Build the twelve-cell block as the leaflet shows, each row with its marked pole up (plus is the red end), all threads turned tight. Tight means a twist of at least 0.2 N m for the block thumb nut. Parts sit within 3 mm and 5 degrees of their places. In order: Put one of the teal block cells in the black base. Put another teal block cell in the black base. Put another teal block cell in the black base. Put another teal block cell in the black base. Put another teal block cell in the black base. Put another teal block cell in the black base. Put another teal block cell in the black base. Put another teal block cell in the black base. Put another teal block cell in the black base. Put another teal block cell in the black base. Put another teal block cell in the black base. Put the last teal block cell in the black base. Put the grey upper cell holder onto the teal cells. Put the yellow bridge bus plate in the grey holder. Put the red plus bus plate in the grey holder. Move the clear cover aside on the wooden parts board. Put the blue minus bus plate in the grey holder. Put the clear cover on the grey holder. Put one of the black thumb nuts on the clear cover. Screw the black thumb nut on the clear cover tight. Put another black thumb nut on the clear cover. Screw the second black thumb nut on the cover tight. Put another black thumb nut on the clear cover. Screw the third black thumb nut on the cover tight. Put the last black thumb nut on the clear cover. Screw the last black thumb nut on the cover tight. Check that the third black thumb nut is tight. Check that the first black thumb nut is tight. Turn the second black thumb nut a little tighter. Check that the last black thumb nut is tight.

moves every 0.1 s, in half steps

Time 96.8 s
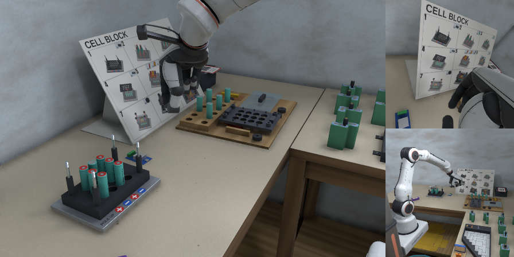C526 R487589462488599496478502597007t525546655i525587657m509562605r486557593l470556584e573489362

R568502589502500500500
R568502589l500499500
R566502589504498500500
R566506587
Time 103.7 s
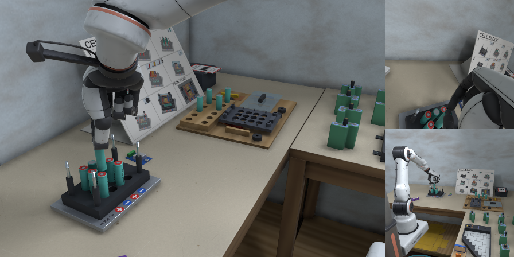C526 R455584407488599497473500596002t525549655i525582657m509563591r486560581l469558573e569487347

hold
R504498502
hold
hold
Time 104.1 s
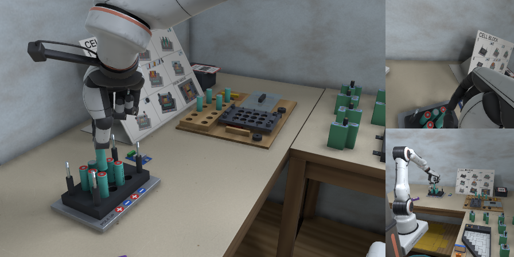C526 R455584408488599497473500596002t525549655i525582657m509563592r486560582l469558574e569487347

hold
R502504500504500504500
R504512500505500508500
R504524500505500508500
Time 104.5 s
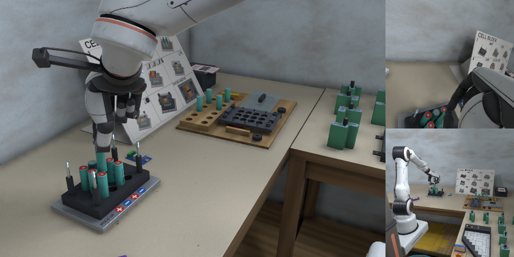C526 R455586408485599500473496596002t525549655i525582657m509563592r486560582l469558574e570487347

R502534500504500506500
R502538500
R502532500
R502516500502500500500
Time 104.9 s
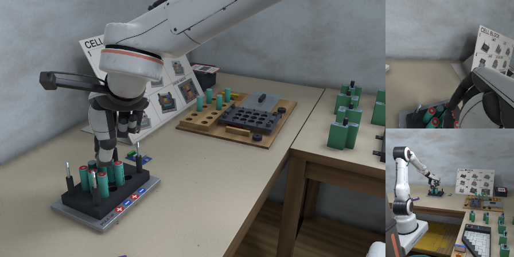C526 R455593408483599501474495596002t525549655i525582657m509563592r486560582l469558574e568487347

hold
hold
hold
R502502498
R502508498
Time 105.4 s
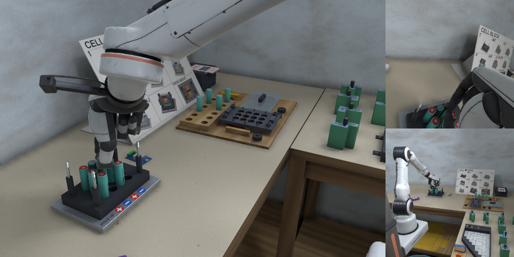C526 R455594408483599501473494596002t525549655i525582657m509563592r486560582l469558574e567487347

R502510500
R502510500
R502508500
R502508500
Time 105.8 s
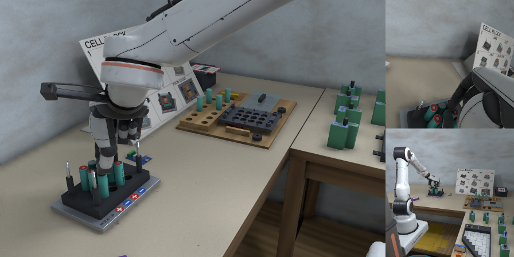C526 R455597408483599501473494596002t525549655i525582657m509563592r486560582l469558574e566488348

R502508500
R502506500
hold
Ri501495497
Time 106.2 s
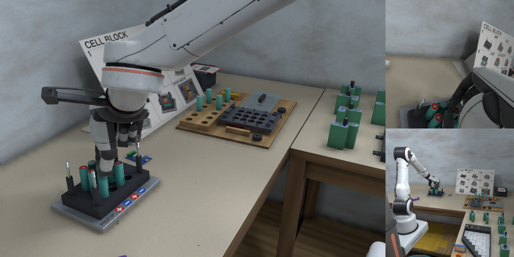C526 R455598408483599501473494596002t525549655i525582657m509563592r486560582l469558574e566488348

Ri501494497
Rm500500499r500501499l500500499
Rt500502499i500498499r500500499
Rt501500500i500501500m500500501r500499500l500500501
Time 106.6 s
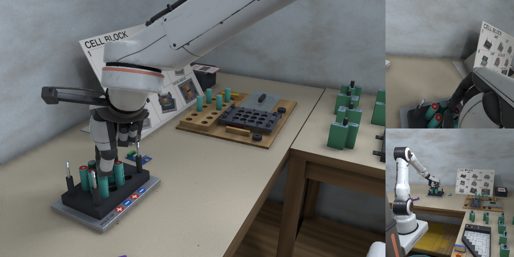C526 R455598408483599501473494596002t525549655i526582657m509563591r486560581l469558574e566488348

Rt500499500m500500501r500500501l500500501
Rt500498500i500502500
Rt500496500i500503500
Rt500496500i500503500
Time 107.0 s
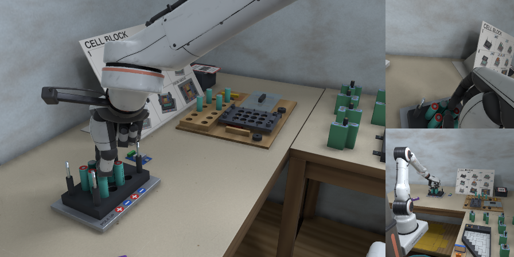C526 R455598408483599501473494596004t525548654i525584657m509563592r486560582l468558575e566488348

Rt500496501
Rt499496501
hold
hold
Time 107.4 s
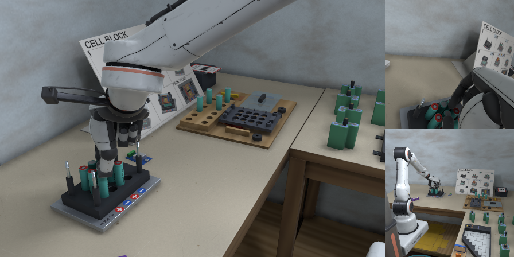C526 R455598408483599501473494596008t525546654i525586657m509563592r486560582l468558575e566488348

R504486500t500497502
R506466504
R512452523t500501501i499502500m500499503r500499502l501500502
R525450548t500504499i499501499m500499507r499500504l500500504
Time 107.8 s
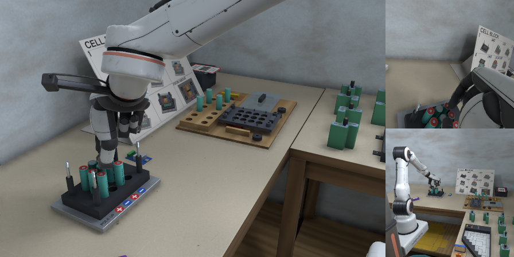C526 R456592410483599502473494596011t524543656i525586657m509563593r486560583l469558575e569487347

R539462573498500500500m500499509r499501505l501498507
R546478589m500500508r500501505
R550494596498502498500m500499505r500500503l501500502
R550498596m500500503r500500503l501500502
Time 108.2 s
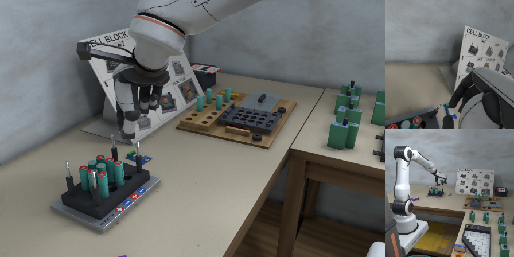C526 R465587428484599500474496596007t525547654i525587657m509562603r486560589l469556582e572486351

R549502598i500499500m500500502r500499502
R551502598500502498500r500499502
R552502596l500499502
R550500596r500499501
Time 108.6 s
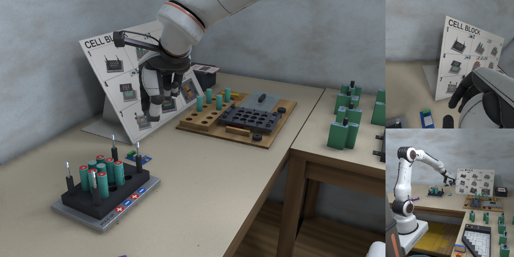C526 R474587446485599498474498597006t525547654i525587657m509561605r486559591l470556583e572488357

R549502598r500499501
R551502598500502498500r500499501
R550502596r500499501l501500500
R550502596r500499501
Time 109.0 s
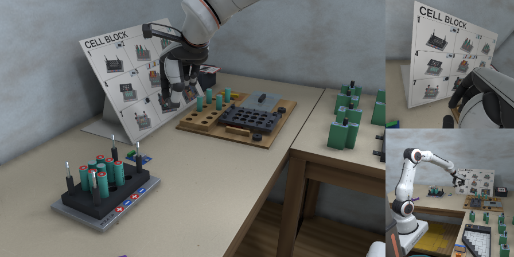C526 R486588470486599497474499597006t524547654i525587657m509561605r486558593l469555585e571491367

R550502596502502498500r500499501
R550500596
R549502598500502498500
R550504594
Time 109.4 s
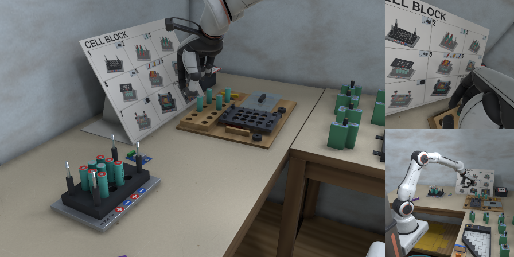C526 R495589489487599497475500597006t524547654i525587657m509561605r486557594l470555585e569496379

R548512591
R544520583
R530528558502502498500
R516532529
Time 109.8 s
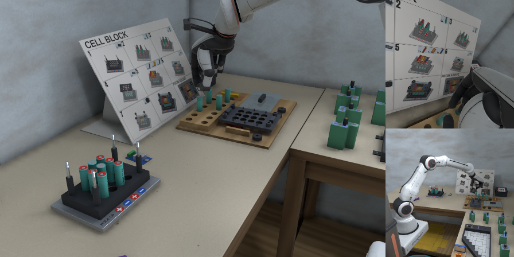C526 R506594510488599496475501597006t524547654i525587657m509561605r486557594l470555585e569504391

R505524508
hold
hold
hold
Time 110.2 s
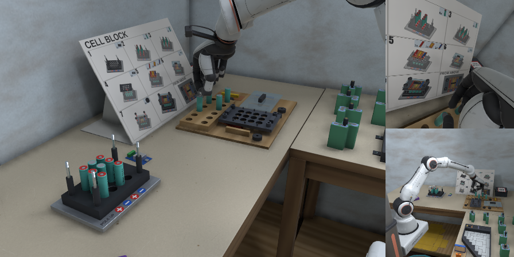C526 R506597511489599497476500597006t524547654i525587657m509561605r486557594l470555585e569505392

hold
hold
hold
R498498496
hold
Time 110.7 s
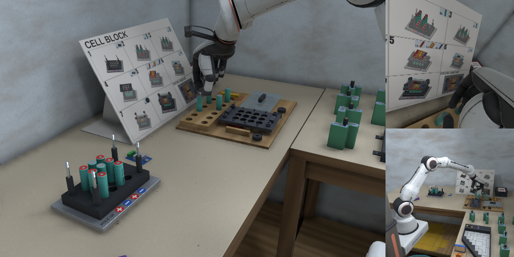C526 R506597511489599497476500597006t524547654i525587657m509561605r486557594l470555585e569505392

hold
R500496498
hold
R500502498
R502514498
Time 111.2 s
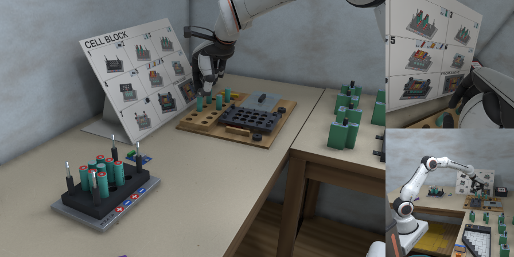C526 R506598511489599497476500597006t524547654i525587657m509561605r486557594l470555585e569505392

R504522500
R502514500500500502500
hold
hold
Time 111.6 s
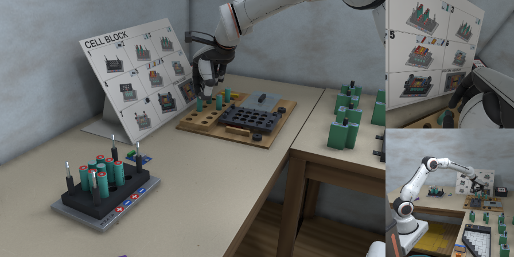C526 R506601511488599497476500597006t524547654i525587657m509561605r486557594l470555585e569506393

hold
Rt500503500i501496500
Rt500504500i501495500
Rt500504500i501495500
Rt500503500i500495500
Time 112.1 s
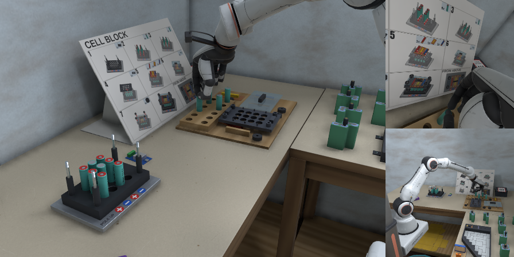C526 R506601511488599497476500597001t525550654i526583657m509561605r486557594l470555585e569506393

R502498498t500499500i500499499
Rt500502498i500496497m500500498r500500498l500500498
Rt501506497i501494496m500500495r500500496l501500496
Rt501507497i501494497r500500496l501501496
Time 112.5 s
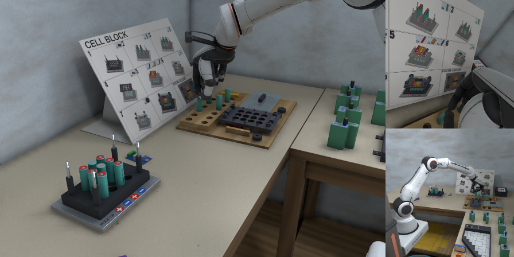C526 R506601511488599497476500597002t524549654i526582656m509562602r486557591l470555583e569506393

Rt501508497i501493497m500500495r500500496l501501496
Rm500500496r500500496l501501496
Rm500500496r500501496
Rm500500496r500501496l500501497
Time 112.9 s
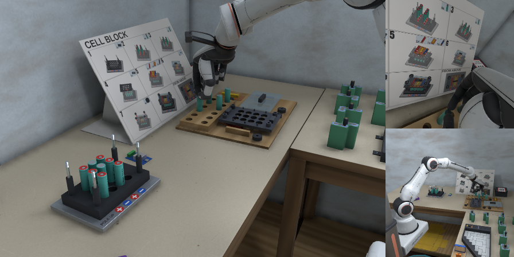C526 R506601511488599497476500597001t525549655i526582657m509562597r486557586l470557578e569506393

Rm500500496r500501496l500501497
R500492498m500500496r500501496l500501497
R500476498m500501496l500501497
R498462494r499502498
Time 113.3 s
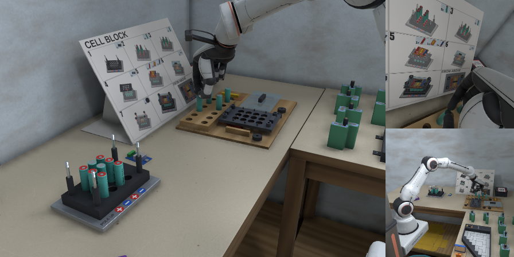C526 R506599511488599497476500597001t525550655i526582657m510562591r486558581l469558574e569505392

R493454480m500502498r499502498l500501498
R485456461
R472458434
R464468411
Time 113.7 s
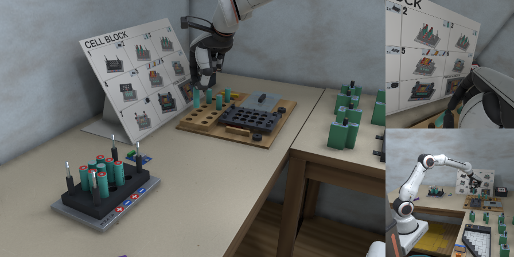C526 R504591505488599497476500597002t525550655i526582657m510564589r486560580l469559572e570500385

R459474403500498498500
R457478401
R457480401498498500500
R459482401
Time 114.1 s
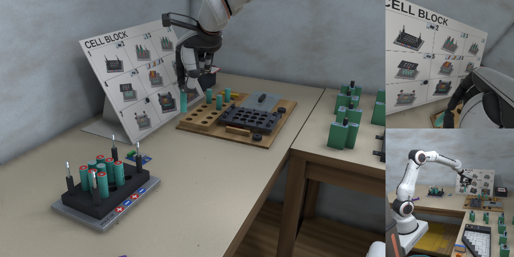C526 R493585482488599498475499597002t525550655i526582657m510564589r486560580l469559572e571492371

R459482401
R459482401
R459482403
R459480401496498500500
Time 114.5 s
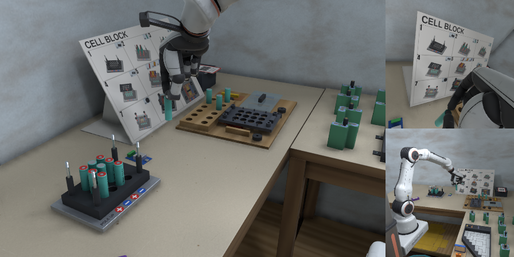C526 R484581461488599498475499597002t525550655i526582657m510564589r486560580l469559572e574488360

R459480401
R459482401498498500500
R459482401
R459482401
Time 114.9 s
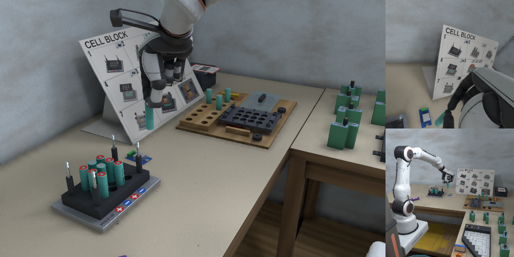C526 R475577439488599498474499597002t525550655i526582657m510564589r486560580l469559572e577485351

R459482403
R459484401496498498500
R459488403
R460498409498498500500
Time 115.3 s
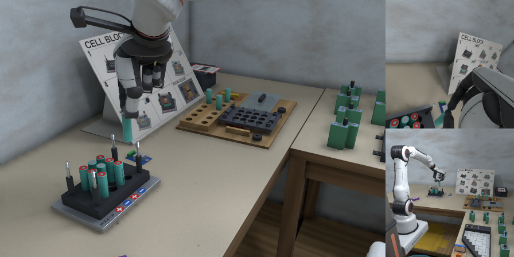C526 R466574418489599498474499597002t525550655i526582657m510564589r486560580l469559572e577485346

R465518421
R476536440
R486544467
R495536488
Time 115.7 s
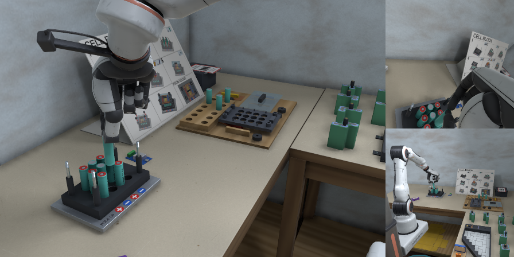C526 R460580405489599498474499596002t525550655i526582657m510564589r486560580l469559572e574485345

R500522496
R502502500498498502500
hold
hold
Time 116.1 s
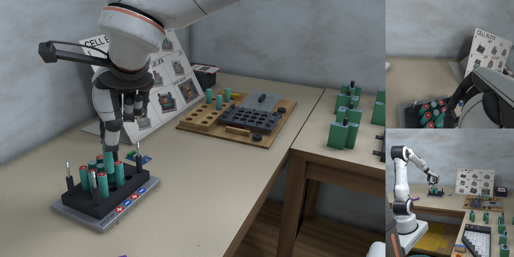C526 R460583404489599497473500596002t525550655i526582657m510564589r486560580l469559572e574485345

R502498500
hold
R504500502
hold
R504498502
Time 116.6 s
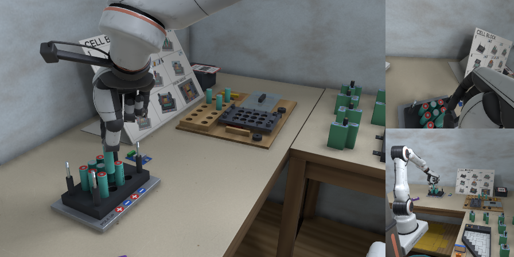C526 R460584405488599496473500596002t525550655i526582657m510564589r486560580l469559572e574485345

hold
hold
R502508500504500500500
R504520498506500502500
R504530498
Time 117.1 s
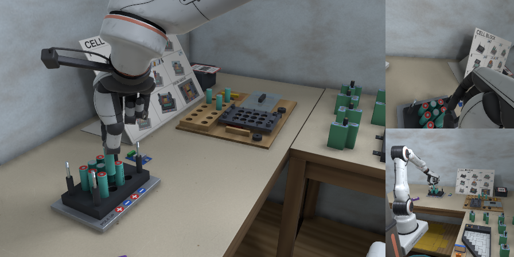C526 R460586405488599499473498596002t525550655i526582657m510564589r486560580l469559572e574485345

R502532500
R502532500
R502526500
R502512500
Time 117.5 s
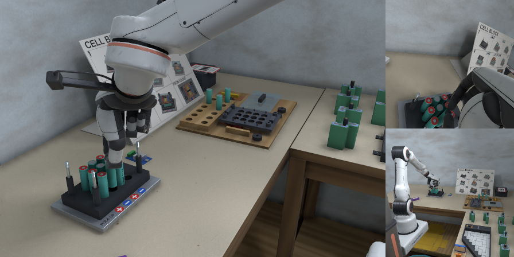C526 R460593405488599499473498596002t525550655i526582657m510564589r486560580l469559572e571486346

hold
hold
hold
R502502498
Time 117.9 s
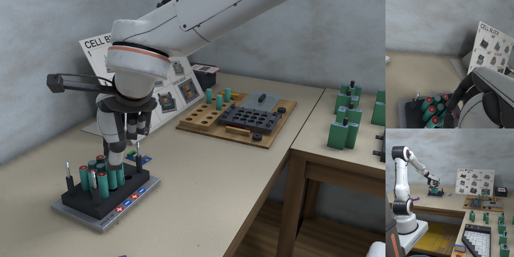C526 R460593405487599499473498596002t525550655i526582657m510564589r486560580l469559572e571486346

R502508498
R502510498
R502508500
R502508500
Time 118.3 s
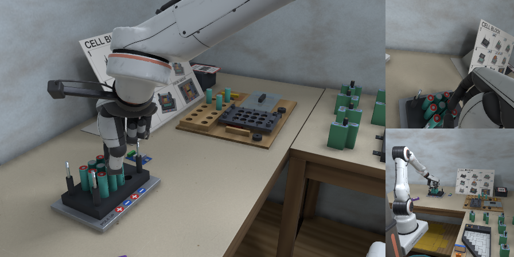C526 R460596405488599499473498596002t525550655i526582657m510564589r486560580l469559572e570486346

R502510500t500508496r500501499
R502510500
R502508500
R502504500
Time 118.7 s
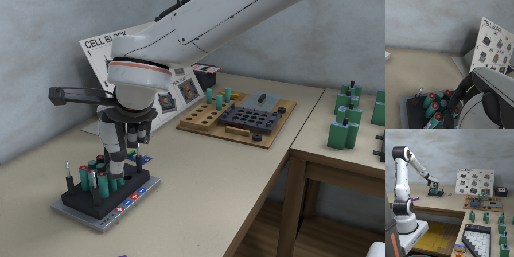C526 R460598405488599499473498596002t524550655i525582657m510564589r486561579l469559572e569487347

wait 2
Rt500505497i501494497
Rt500502499i500498499
Rt500499500i500501500
Rt500498500i500502500
Rt500497500i500503500
Ri499504500m500499506r500500504l501498505
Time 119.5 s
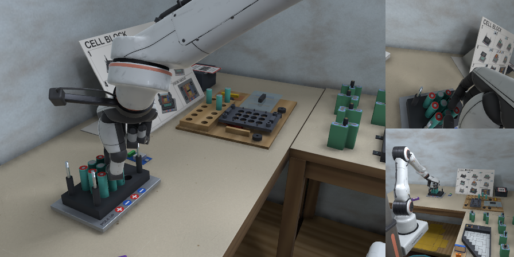C526 R460598405488599499473498596005t524548654i526584657m510564589r486561579l469559572e569487347

Rm500499508r500498505l500498504
Rm499499508
Ri500501500m499499505r500499503l500499502
Rr500499503l501500502
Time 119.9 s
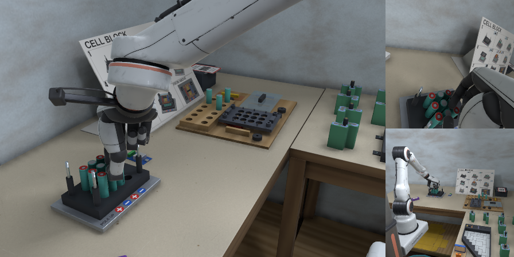C526 R460598405487599499473498596007t524546654i525587657m509562598r486559584l469557576e569487347

R502494500m500500502l501500502
R504476502r500500503l501500502
R507458511m500500502r500500503l501499503
R520450531500498500500m500500503r500500503l501498504
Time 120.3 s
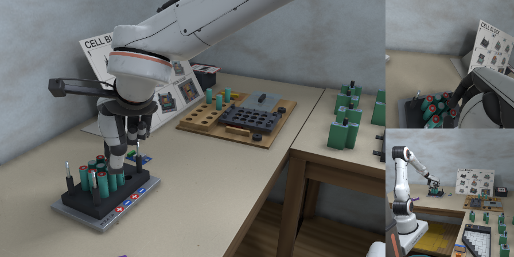C526 R460595405487599499473497596007t524546654i525587657m509562600r486558588l469557579e571486346

R532454554500496500500m500500503r500500503
R545470575500494500500m500500503r500500503l500500503
R552486590500492500500m500500503r500500503
R554496594498492500500r500499502l500501502
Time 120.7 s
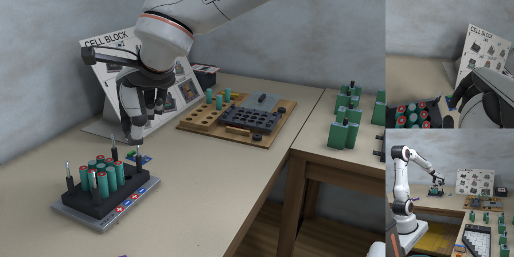C526 R469587421488599498468498595007t524546654i525587657m509561604r486558592l469555583e577485347

R554500594500494500500
R554502594502494500500
R556502594502492500500
R556502594500492500500
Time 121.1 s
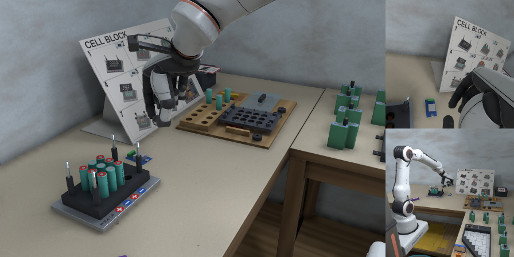C526 R480588441488599496462499593007t524546654i525587657m509561605r486557593l469556584e578485352

R556500594502494500500
R554502592502494498500
R554502592502492498500
R554502592502492500500
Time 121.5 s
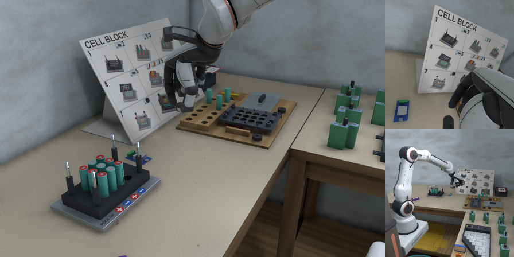C526 R491588459489599495458500591007t524546654i525587657m509561605r486557593l469556584e577487361

R554500592502494500500
R554500592502494500500
R554502592502492500500
R554502592502492500500
